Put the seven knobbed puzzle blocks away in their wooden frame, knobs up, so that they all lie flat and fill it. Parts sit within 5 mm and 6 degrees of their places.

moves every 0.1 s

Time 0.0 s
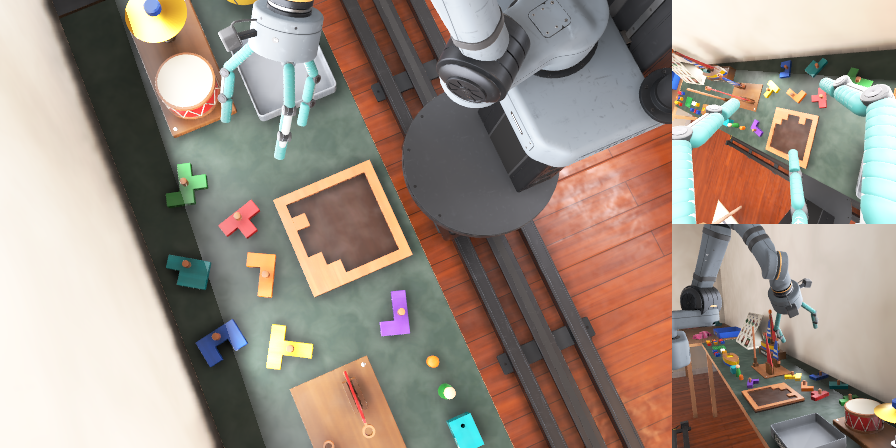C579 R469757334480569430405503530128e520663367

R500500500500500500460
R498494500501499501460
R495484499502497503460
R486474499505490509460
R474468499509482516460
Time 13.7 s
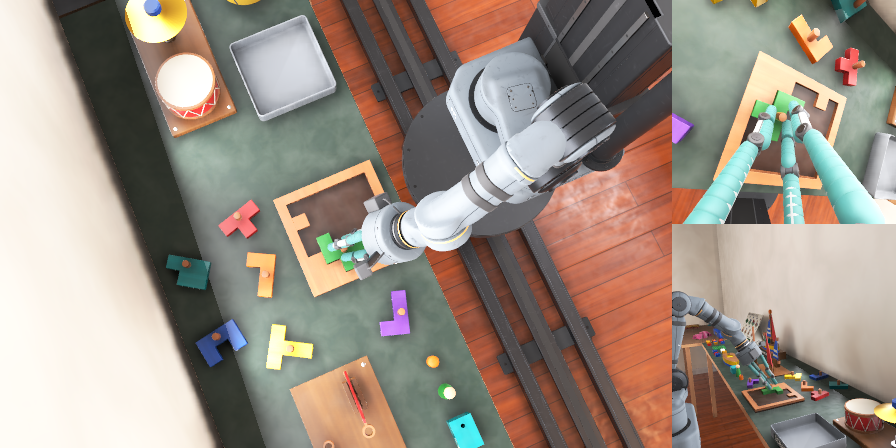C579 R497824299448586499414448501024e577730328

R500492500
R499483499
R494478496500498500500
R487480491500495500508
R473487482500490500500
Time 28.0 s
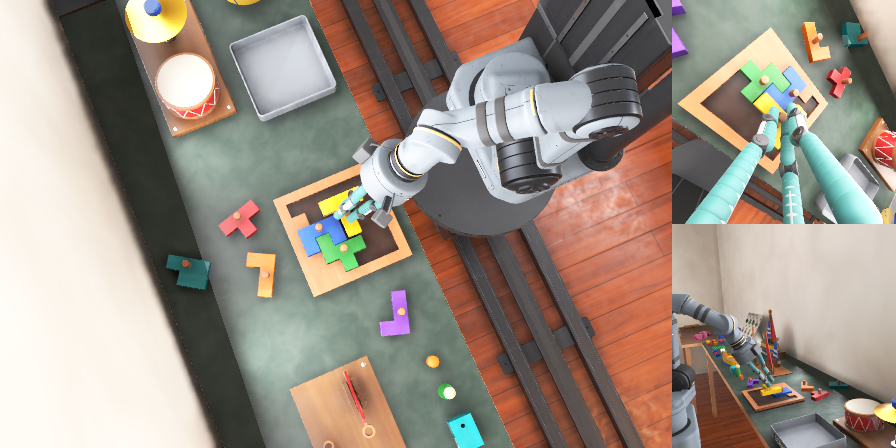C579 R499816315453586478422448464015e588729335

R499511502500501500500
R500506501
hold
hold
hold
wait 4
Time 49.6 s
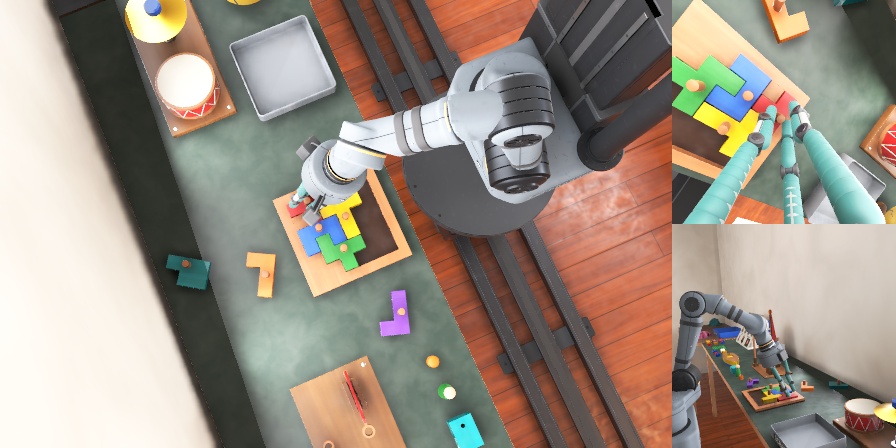C579 R479823322465593491410464474024e559731333

R500484499
R496479497
R489479494500501501508
R475486487499503502500
R462495481499504503500
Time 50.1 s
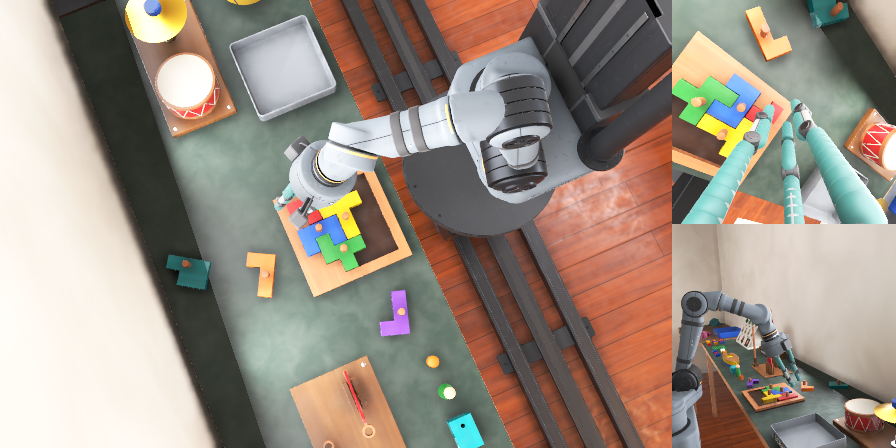C579 R471814318463593492410462477032e557731333

R454501476499505504500
R450501474498506505500
R449500473498506505500
R447500473498506506500
R448500473498506506500
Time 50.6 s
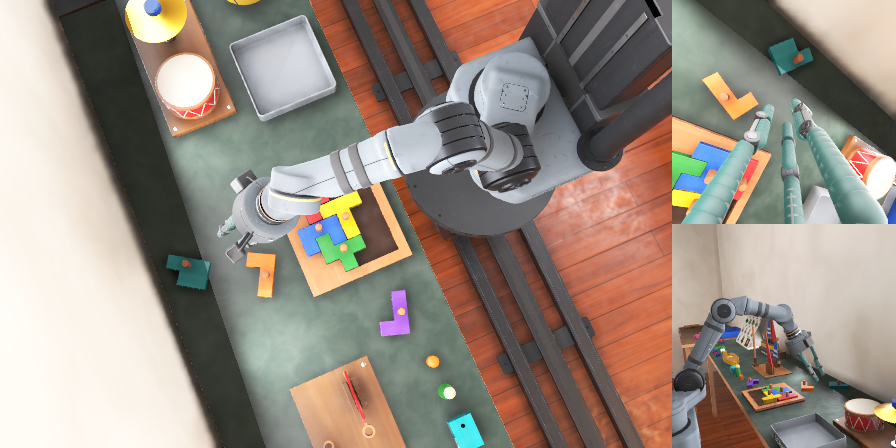C579 R445815304456590495411455487032e536738326

R449499474498506506500
R450500475499506506500
R454501477499505506500
R467503482499503505500
R480506489498502503500
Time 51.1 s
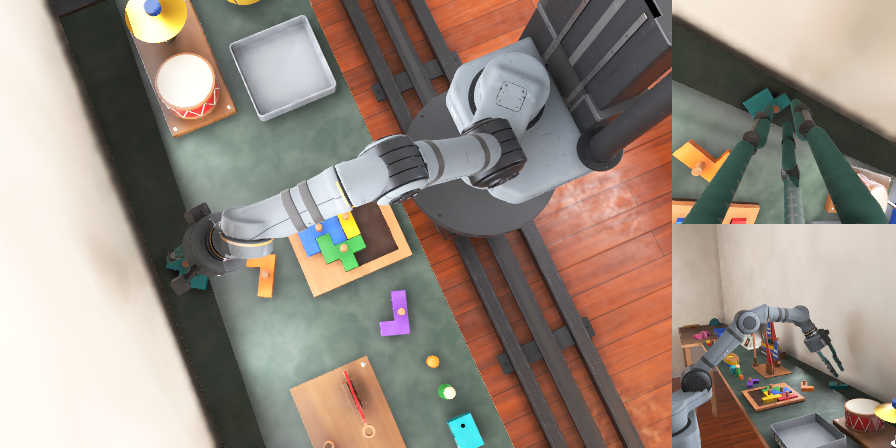C579 R423816293449586499414449496032e516751318

R490506495
R496506498
hold
hold
hold
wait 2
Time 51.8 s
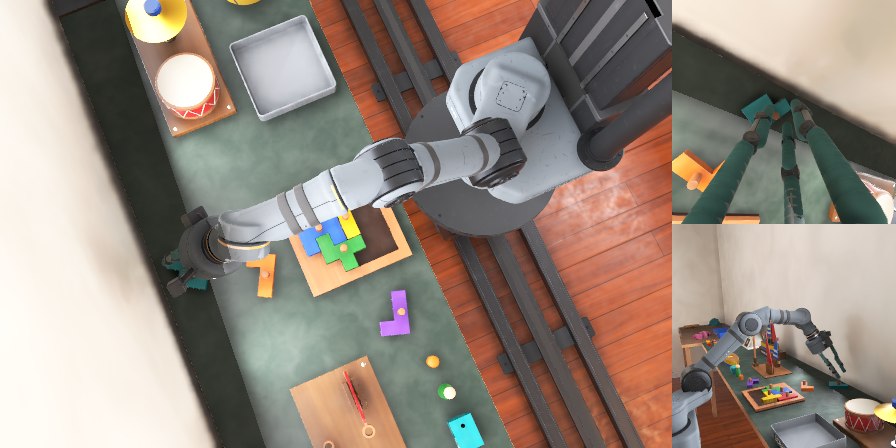C579 R421818292448585498415448497032e514753317

R501505501
R501511501
R501515500
R500516500
R500513500
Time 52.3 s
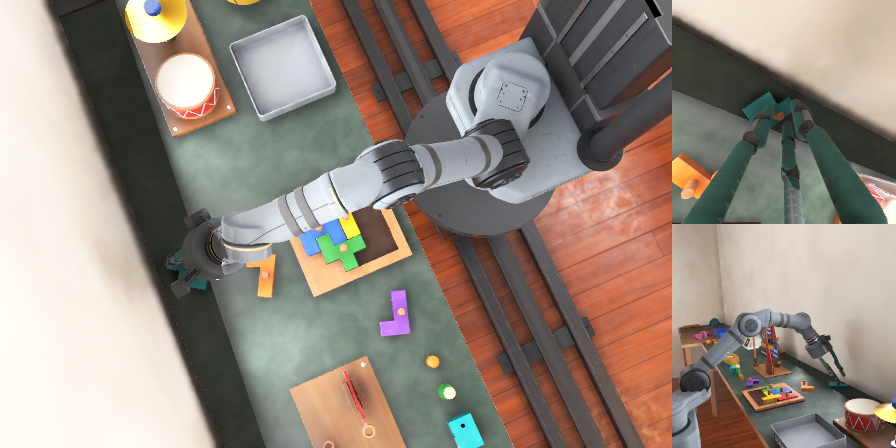C579 R421823292448585498415448496032e515754316

R500508501501500500468
R500503500
R500502499
hold
R500501500
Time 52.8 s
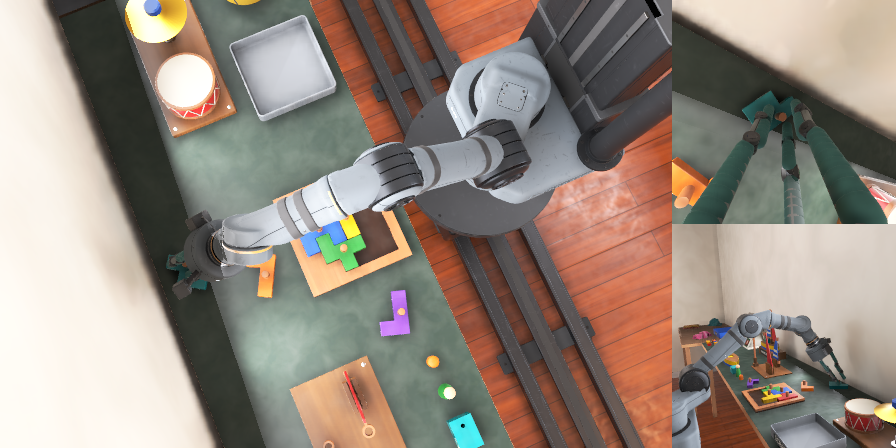C579 R421826292448585498415448496031e514755316

hold
hold
hold
hold
hold
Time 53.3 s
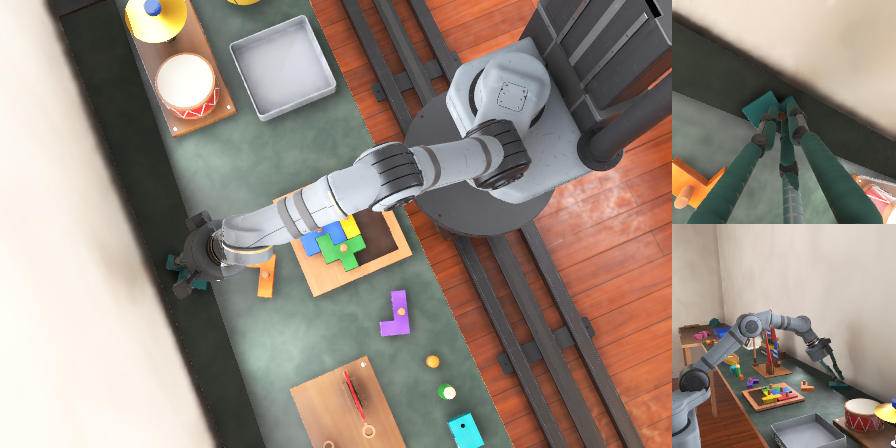C579 R421826292448585498415448496016e514755316

hold
hold
R500490500
R501479500
R505469501500497500500
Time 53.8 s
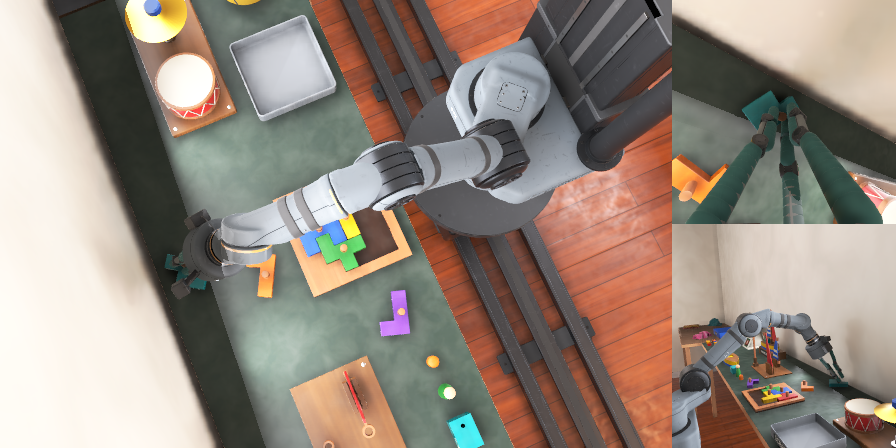C579 R422822292448585498415448496016e515754316

R511467503500492500500
R526477506500482500500
R541489510500472500500
R552496512500464500500
R556499513501460499500e532469535
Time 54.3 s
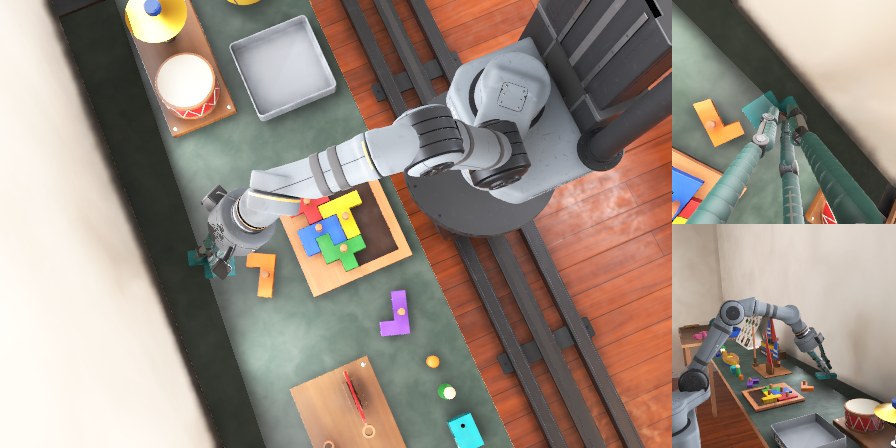C579 R438812296452585478424447464016e530739328

R556502513501459498500e522476535
R558502513501458498500
R560501512500457498500
R561501512500456499500
R560501512501456499500
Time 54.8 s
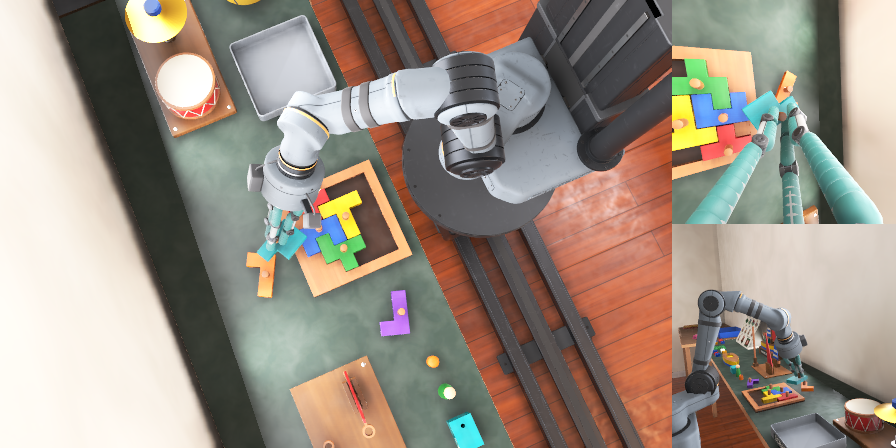C579 R469812302479585452470447420016e541730342

R560501512501456498500
R561501512501455498500
R560501512501456498500
R555502511501460498500
R547503510501466498500
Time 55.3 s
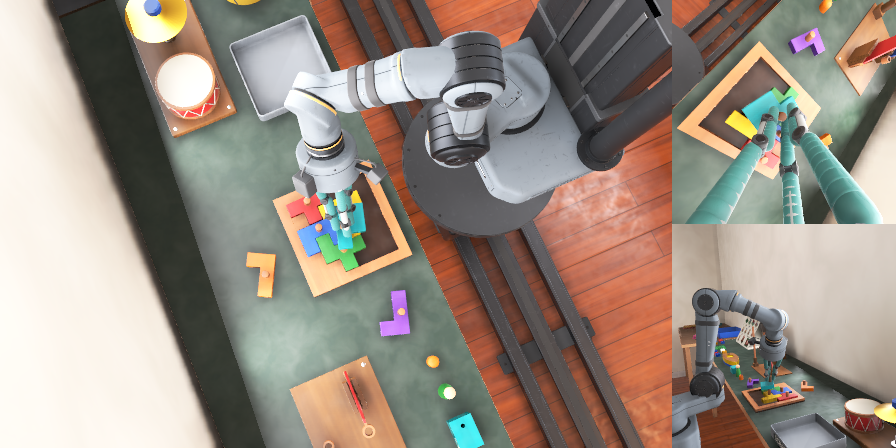C579 R500812308519586452535448422016e542729348

R531508507501477498500
R516514504501488499500
R505515502
R502513501
R501507501
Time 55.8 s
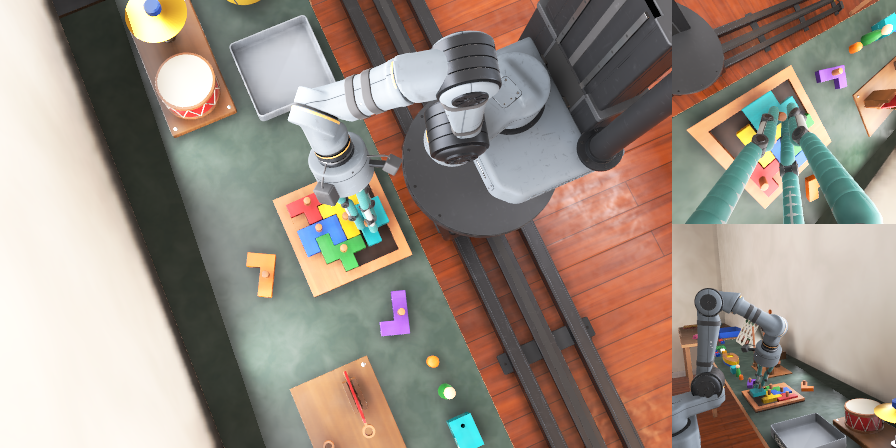C579 R509818310530585457550448431016e540729348

hold
R499500500
hold
hold
hold
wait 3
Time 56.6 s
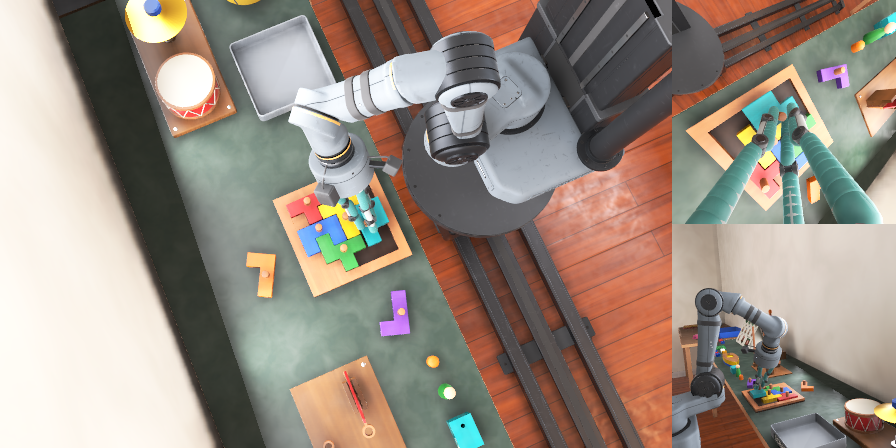C579 R509819310530586458551448431016e540729348

R500500500500499500500
R500500499
R499502499
R500504500
R499505500
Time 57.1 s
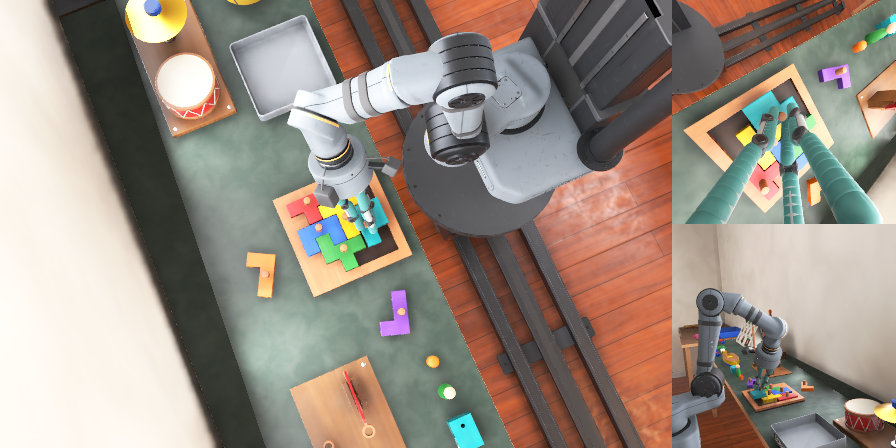C579 R509820310530586458551448431016e539729348

hold
R498502499
R499504500
R500505500
R500505501
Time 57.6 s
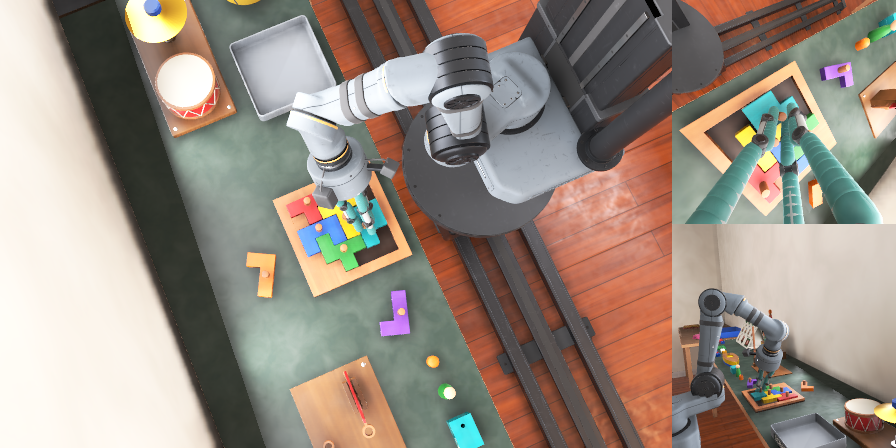C579 R508822310530586458551448431016e538730348

R499505502
R499504502
R499503501
hold
R500500500
hold
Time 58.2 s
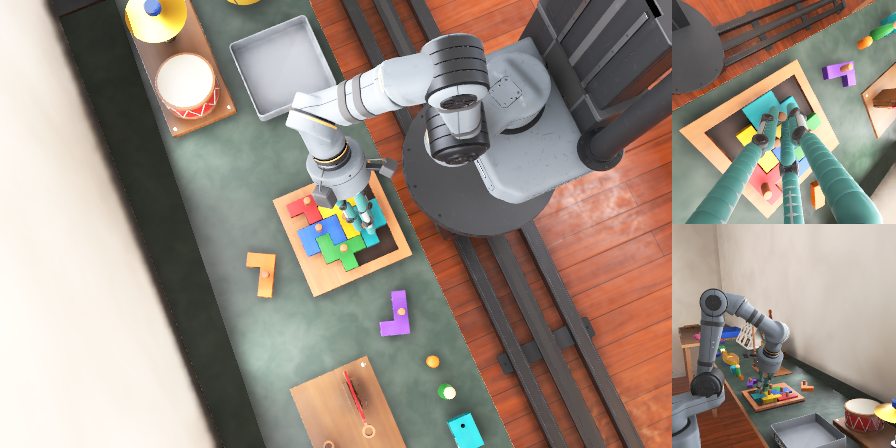C579 R508823310530585458551448431016e537730348

hold
hold
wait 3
R500500500500500500510
R500500500500500500508
hold
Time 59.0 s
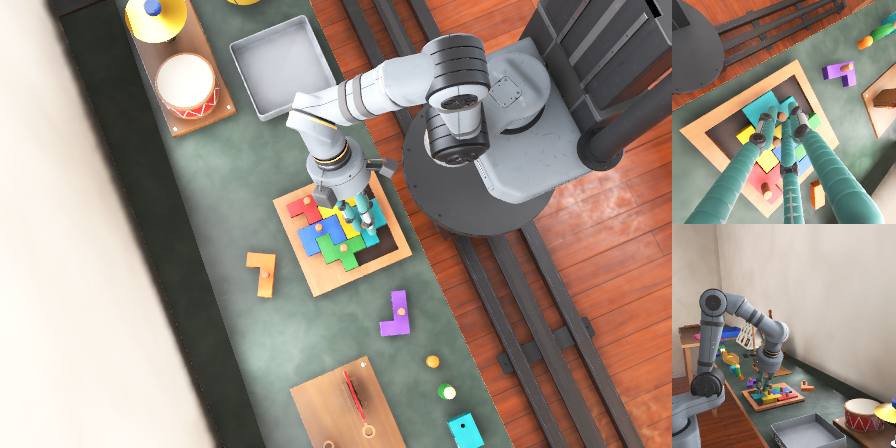C579 R508823311530586458551448431024e537730348

hold
hold
hold
R500492500
R499484499
R495480497500503500500
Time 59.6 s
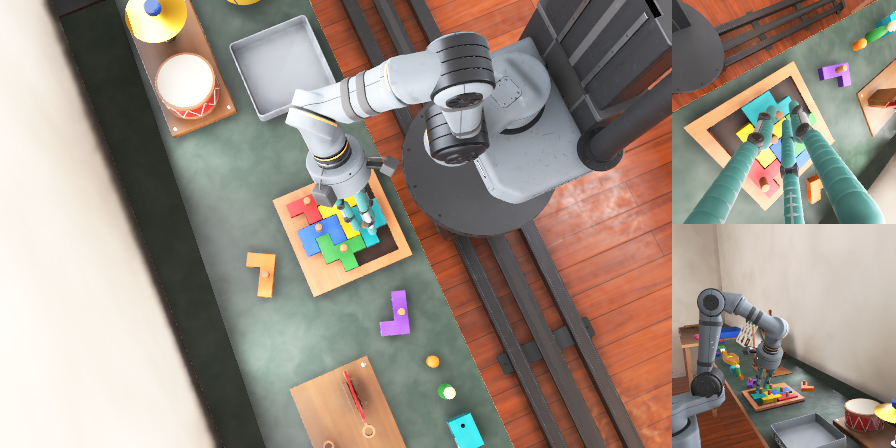C579 R508819310530586458551448431024e539729348

R487480493500507500508
R474488486500513500500
R461496480500519499500
R452500476500523499500
R449500475500525500500
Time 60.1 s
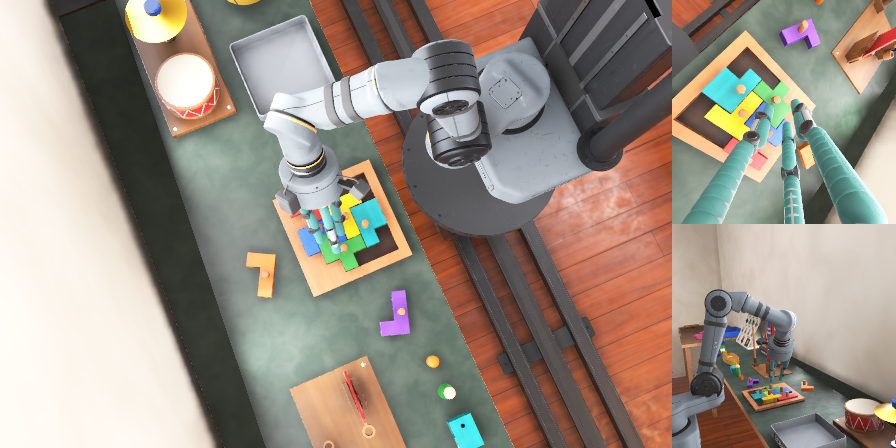C579 R489814301517586452527449418032e534731346

R449500474500526501500
R448500473500527501500
R450500475500525501500
R454500477499523501500
R466502482499517501500
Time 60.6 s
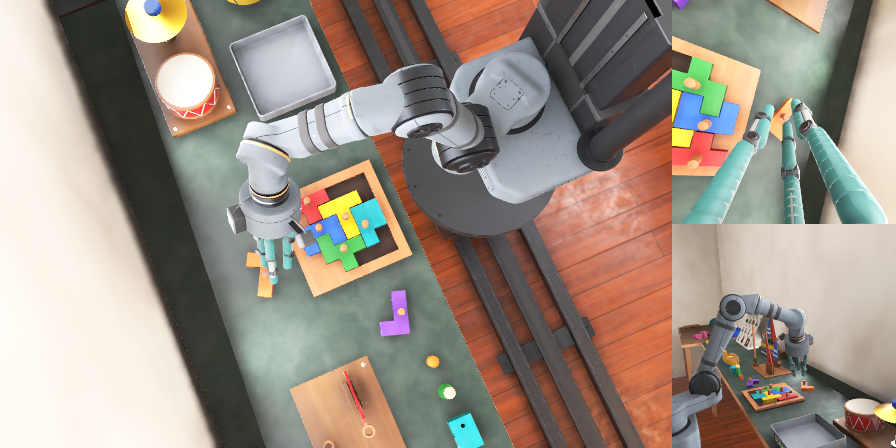C579 R464815288495587450489450414032e524735339

R478505489499511502500
R489507495500506502500
R497506499
R500503500
hold
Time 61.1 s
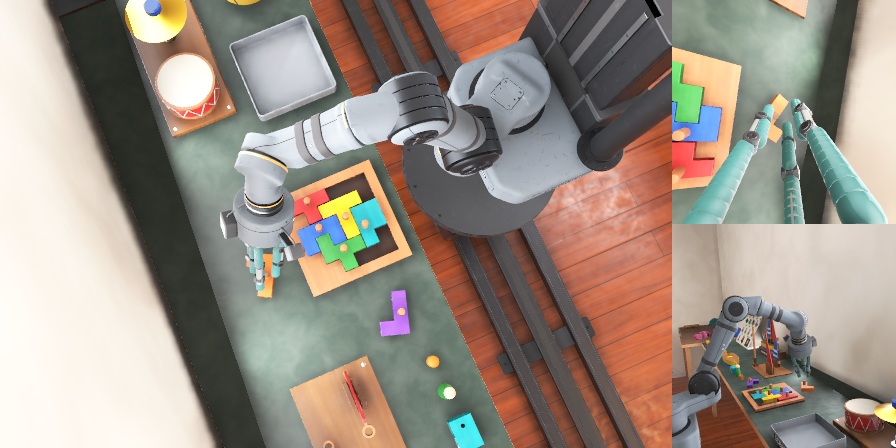C579 R460817286490587451484450415032e522736336

hold
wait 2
R500506500
R500512501
R499516500
R500517500
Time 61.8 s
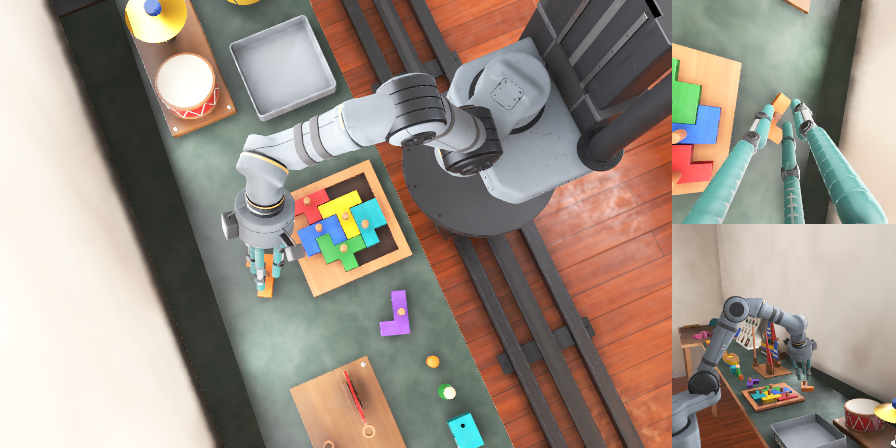C579 R460821286490587451484450415032e521737336

R500513500
R500508500500500500468
R500504500
R500503500
hold
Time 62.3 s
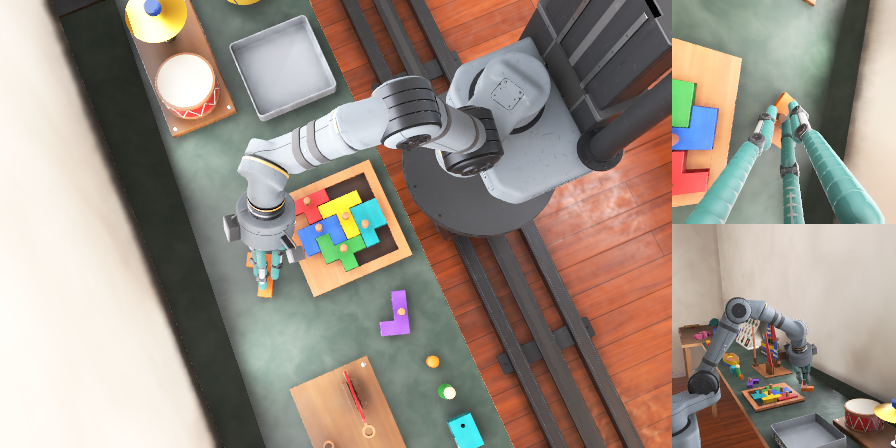C579 R460826286490586451484450415018e520738335

hold
R500501500
hold
hold
hold
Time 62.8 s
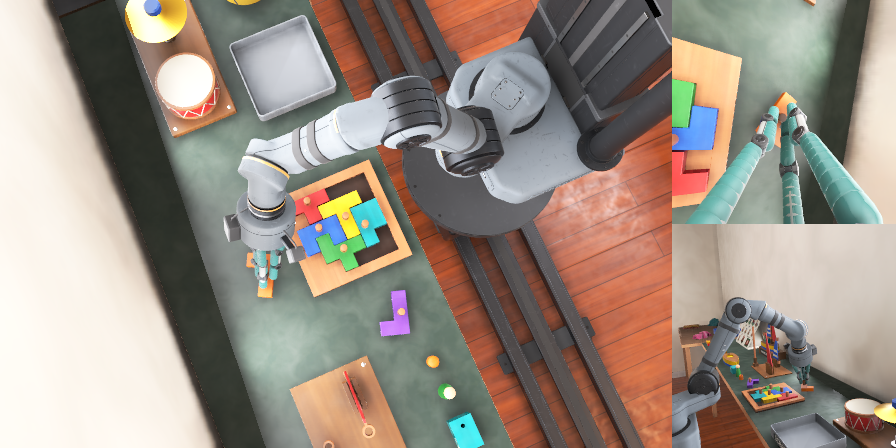C579 R460826286490586451484450415016e520738335

R500490500
R501478501500501500500
R505468502500503500500
R512467502500506500500
R528477505500516500500
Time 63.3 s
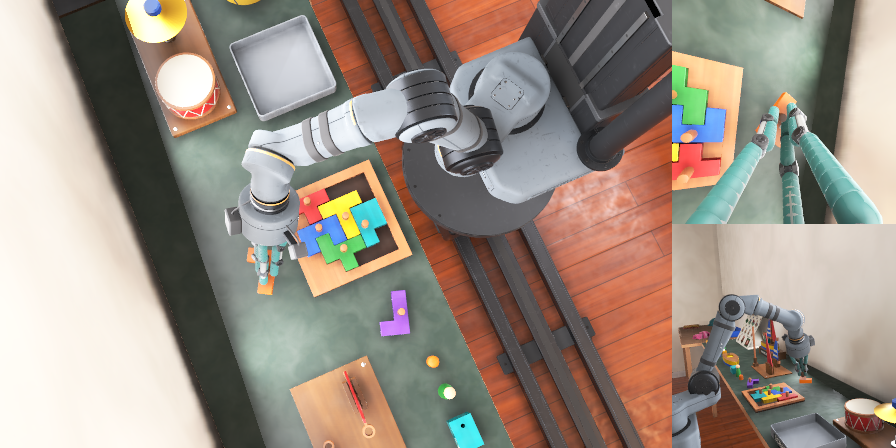C579 R462814287488586451480450416015e527734337

R545490509500526499500
R558497511500532500500
R561500513501535499500
R557501513501533499500
R553501511501531499500
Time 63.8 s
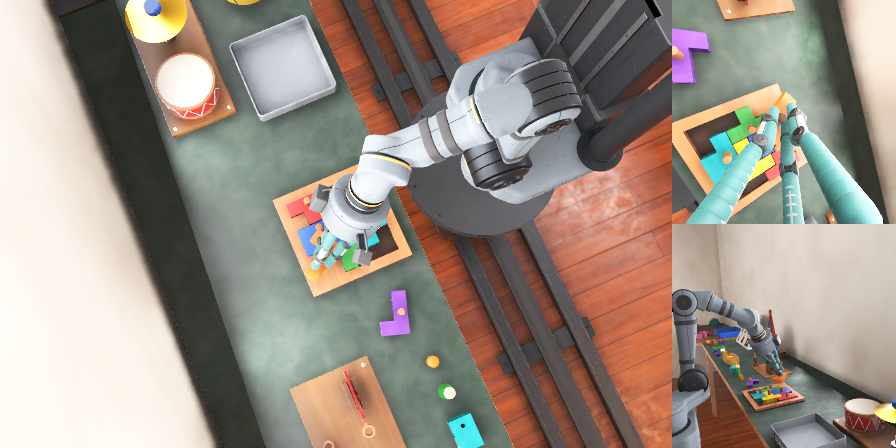C579 R490811293463586464438449441015e571729337

R549501510501528498500
R548502510501528498500e553500501
R541504509501525499500e540499501
R527510506501516500500
R510515503501507500500
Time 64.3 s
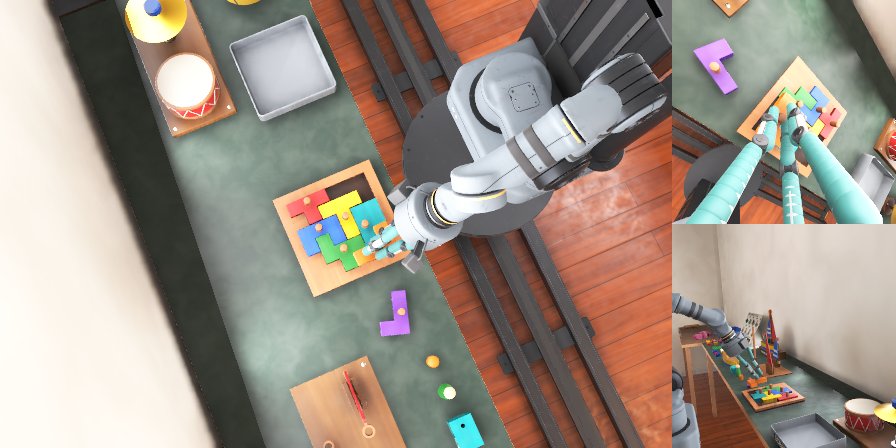C579 R513813297452586484418449472015e595729338

R502516501
R502511500500501500500
R501505500
hold
hold
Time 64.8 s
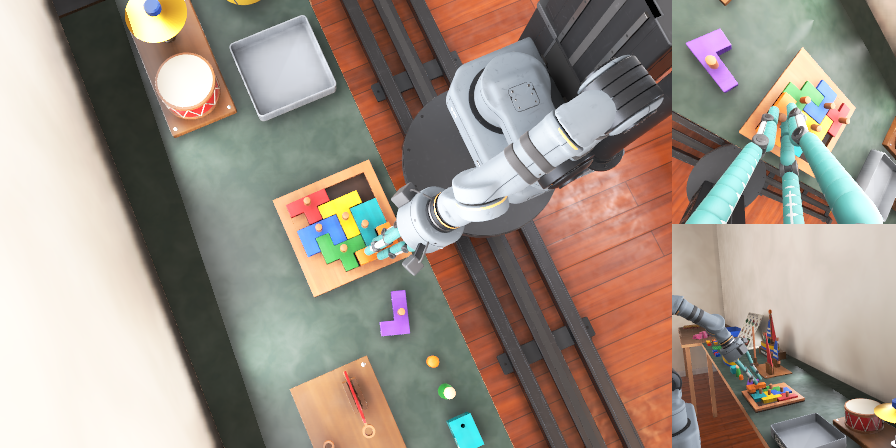C579 R513818298452586485418450474015e594729338

R500500500
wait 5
R500501500
R500502500
R500503500
R500504500
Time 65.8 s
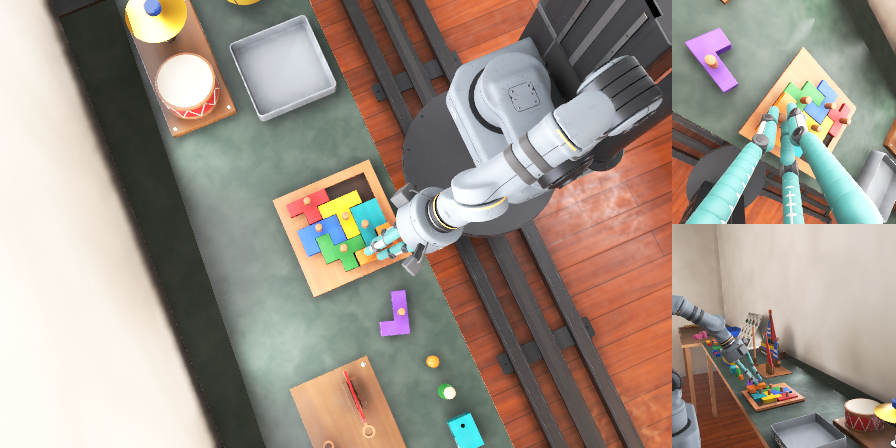C579 R513819297452586485418450474015e594729337

R500504500
R500503500
R499502500
R498502501
R498503501
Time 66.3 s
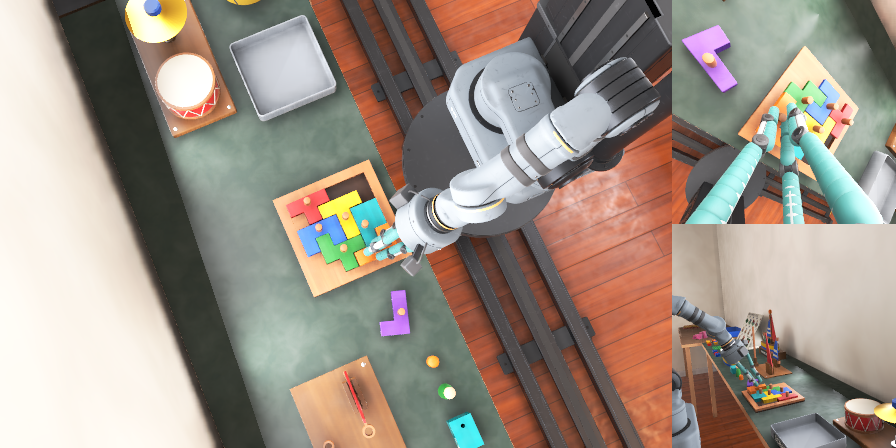C579 R513821298452586485418450474015e593729337

R499504501
R500505500
R501505500
R501505500
R501504500
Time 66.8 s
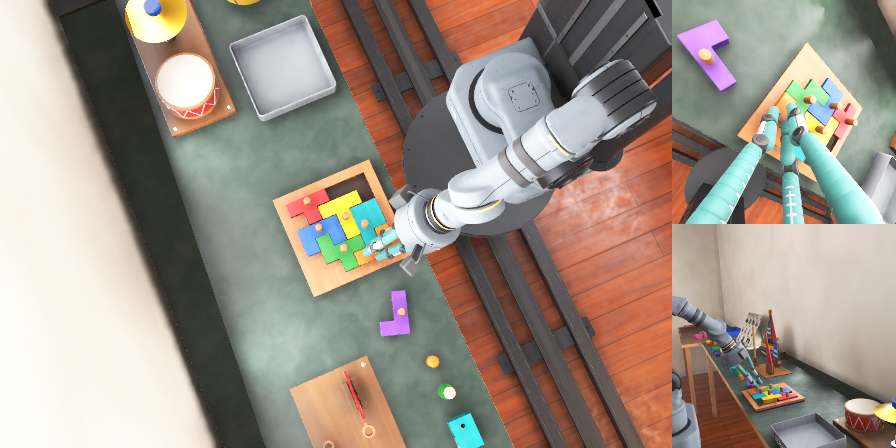C579 R513823298452586485418450474015e591729336

hold
hold
hold
hold
hold
R500501500500500500510
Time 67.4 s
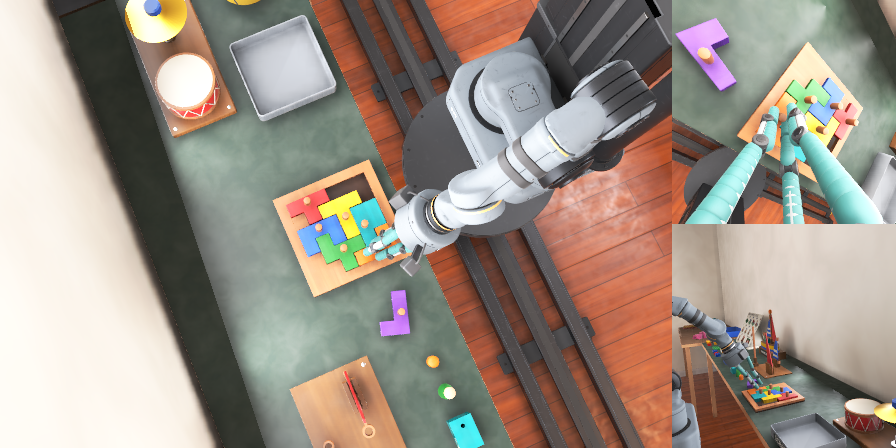C579 R513824298452586485418449474016e591729336

R500501500500500500508
hold
hold
hold
hold
R500491500
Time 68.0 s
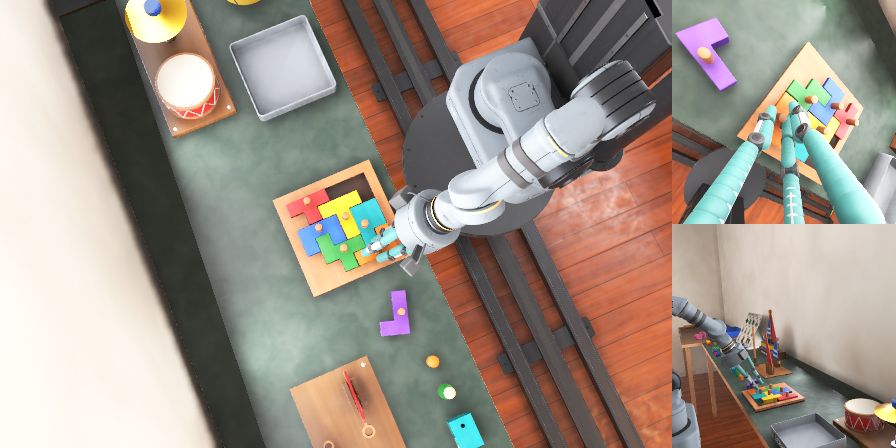C579 R513824298452586485418450474023e591729336

R501482499
R503478493
R506480486500499499508
R511487471500497499500
R516495457500496499500
